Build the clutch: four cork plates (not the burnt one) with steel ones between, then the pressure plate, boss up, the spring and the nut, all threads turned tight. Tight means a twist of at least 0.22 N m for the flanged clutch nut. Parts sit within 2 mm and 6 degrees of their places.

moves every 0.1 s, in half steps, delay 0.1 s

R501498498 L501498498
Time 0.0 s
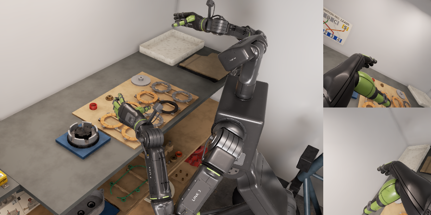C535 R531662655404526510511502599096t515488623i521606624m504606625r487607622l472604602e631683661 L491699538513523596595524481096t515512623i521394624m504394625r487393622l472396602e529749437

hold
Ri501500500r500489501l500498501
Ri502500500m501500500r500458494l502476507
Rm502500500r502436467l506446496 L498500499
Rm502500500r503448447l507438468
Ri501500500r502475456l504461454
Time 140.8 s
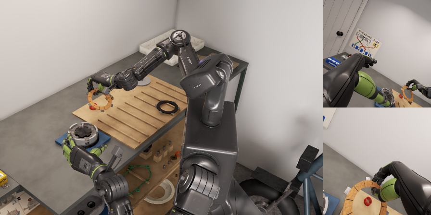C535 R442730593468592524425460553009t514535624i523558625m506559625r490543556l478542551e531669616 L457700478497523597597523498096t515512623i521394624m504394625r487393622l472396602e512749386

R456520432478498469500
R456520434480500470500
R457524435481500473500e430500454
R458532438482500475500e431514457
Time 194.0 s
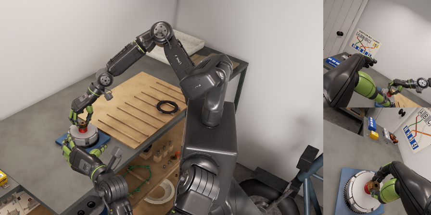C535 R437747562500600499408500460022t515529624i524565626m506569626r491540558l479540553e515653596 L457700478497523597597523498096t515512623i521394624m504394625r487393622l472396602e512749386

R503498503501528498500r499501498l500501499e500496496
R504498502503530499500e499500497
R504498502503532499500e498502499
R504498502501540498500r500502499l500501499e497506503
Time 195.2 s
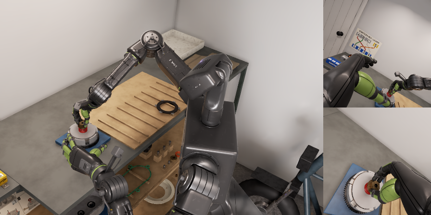C535 R437747562500600500435500576022t515529624i524565626m506569626r490543556l478542551e503668595 L456700478497523597597523498096t515512623i521394624m504394625r487393622l472396602e512749386

R504496502501506498500t500498500i500502500m500502500
R506496502501492498500t501496500i500504500m500504500
R504496502498484499500t500493500i500509500m500508500r500499501l500499501
R502498501498474499500t500493500i499508499m500503499r500497503e516510524
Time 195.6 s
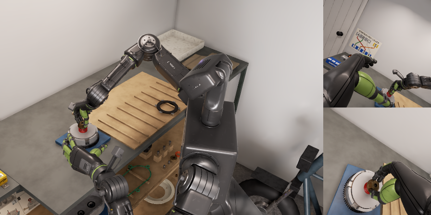C535 R437746562500600500434500575030t515525624i524569626m506573626r490542556l478541551e503669596 L457699478497523597597524498096t515512623i521394624m504394625r487393622l472396602e512749386

R501500503500454500500t500496500i499504499r500498506l501498505
R502500501500428500500m500498499l501499504
R504498502498408499500i500499500l501498504e559506552
R504498502497402501500i500499500m500499500r500500502l500500504e558498543
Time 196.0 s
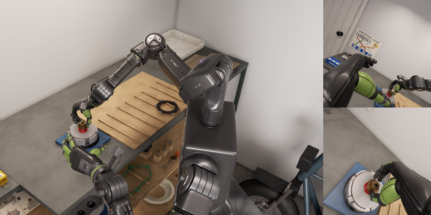C535 R437746563501600500406501534037t515521624i523573625m506573625r490540562l479539556e512671606 L457700478497523597597523498096t515512623i521394624m504394625r487393622l472396602e512749386

R504498500497406501500r500500502l500500504e546486525
R503498499497422501500r500500502e527478507
R500496500499436502500r500500502
R500496500499440502500r500500502
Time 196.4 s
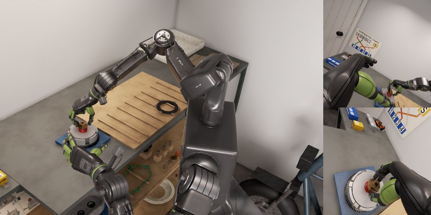C535 R438746562501600500403501475036t515521624i523573625m506573625r490540564l478539559e519669609 L457699478497523597597524498096t515512623i521394624m504394625r487393622l472396602e512749386

R502498501500440500500
R502498501500440500500
R502498501499440502500
R502500501499434502500
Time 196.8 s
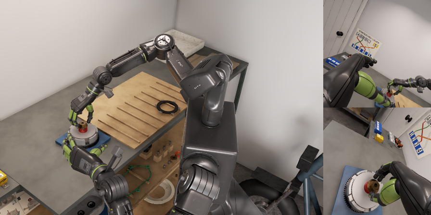C535 R437746563501600500423500436036t515521624i523573625m506573625r490540566l479539560e519679613 L457699478497523597597524498096t515512623i521394624m504394625r487393622l472396602e511749386

R504500500500428500500e470520488
R503498499500422500500e455492468
R501496498500414500500e441478450
R503498497498412499500e431478437
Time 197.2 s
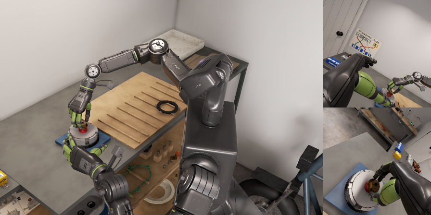C535 R438747563501600500471501404036t515521624i523573625m506573625r490540566l479539560e510679607 L457699478497524597597524498096t515512623i521394624m504394625r487393622l472396602e512749386

R502494496497440501500
Re480496481
R504498502
hold
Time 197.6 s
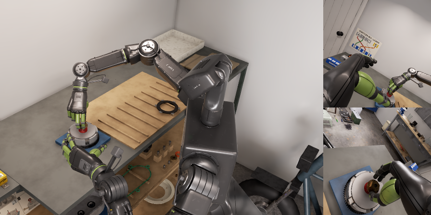C535 R437746563501600500497500400036t515521624i523573625m506573625r490540566l479539560e504677602 L457699478497523597597524498096t515512623i521394624m504394625r487393622l472396602e512749386

R502500501500504500500
R501500498500530500500e522500520
R503498499502558501500t500504500i500496500m500495500
R504496502499550502500t500505500
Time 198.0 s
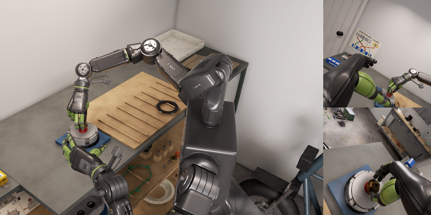C535 R437747563501600500475500403035t515522624i523572625m506572625r490540566l479539560e509676605 L456700478497523597597523498096t515512623i521394624m504394625r487393622l472396602e512749386

R503496499499524502500i500496500m500495500
R500500500502510501500t500504500i500496500m500495500
R500500500502508501500t500504500i500496500m500495500
R502498501500510500500i500496500m500499500
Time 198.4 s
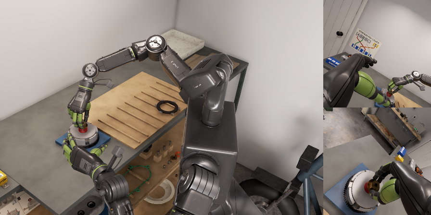C535 R437746563500600500462500407024t516527624i523567625m506566625r490540566l479539560e511674607 L457700478497523597597523498096t515512623i521394624m504394625r487393622l472396602e512749386

R504498502500510500500t499499500i500501500m500499500
R504500502500518500500t500509498i500496499m500495498r500500499l500500499
R502500501500530500500t502519494i499491497m500489496r500500497l500500497e517490507
R502500501502554501500t503525491i498488496m499487494l501500497
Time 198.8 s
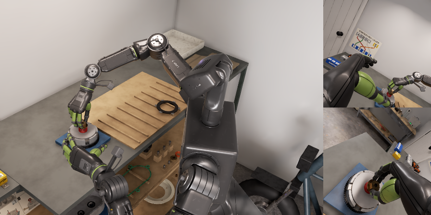C535 R437747563500600500449500414021t515529624i524566625m507566625r490540565l478539559e514672608 L457699478497523597597524498096t515512623i521394624m504394625r487393622l472396602e512749386

R502500501502578501500t503526490i498488496m499486494r500500497
R502498501500572500500r500500497l501501498
R502498501500548500500t502524491l501500498
R500496500500532500500r500500497l500500498
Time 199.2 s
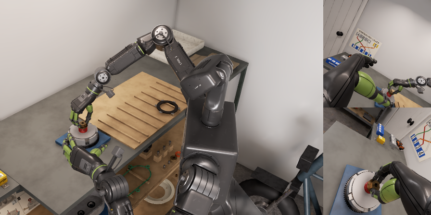C535 R437747563500600500415500447020t516530624i524565625m506565625r490540561l479540555e516658600 L457699478497523597597524498096t515512623i521394624m504394625r487393622l472396602e512749386

R501496503500528500500t501516495i499492498m500490497r500500497l500500498e493464465
R501498503500528500500l500500498e498478480
R502498501500528500500t500518494i499491498m499489496r500501498l500501498e499490491
R502498501500528500500t501521492i498489497m499488495r500501498l500501498e501498498
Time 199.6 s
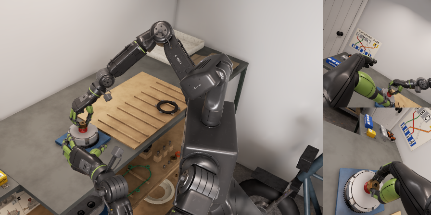C535 R437747563500600500406500465020t516530624i524566625m506565625r490540558l479540553e515653595 L457700478497523597597524498096t515512623i521394624m504394625r487393622l472396602e512749386

R502498501500530500500t501522492m499487495e500500500
R501498503500536500500t500516495i499492498m500490496r500501499e498502499
R501498503500542500500t500518494i499491497m500489496l500501499e497506503
R501498503500544500500t500517494m500490496r499501499e495516511
